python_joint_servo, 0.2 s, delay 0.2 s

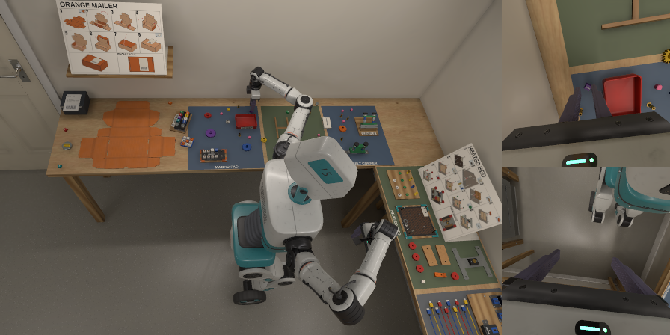R joints -11 136 44 120 -38 86 -128, 303 -217 1064, 0 0 -100, 0 100 0, 128. L joints 91 60 90 78 -91 -89 42, -24 735 841, -1 0 -100, 1 -100 0, 27. Torso joints 275. Base. Camera -298 -581 2394, 13 50 -86, 99 -9 10
right.servo_j([-0.189, 2.375, 0.777, 2.101, -0.669, 1.507, -2.233])
right.gripper.move(0.128)
left.servo_j([1.591, 1.045, 1.566, 1.370, -1.583, -1.553, 0.734])
left.gripper.move(0.027)
torso.move(0.275)
base.move(0.000, 0.000, 0.000)

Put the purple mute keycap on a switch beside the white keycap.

left.servo_j([1.577, 1.042, 1.591, 1.378, -1.582, -1.542, 1.396])
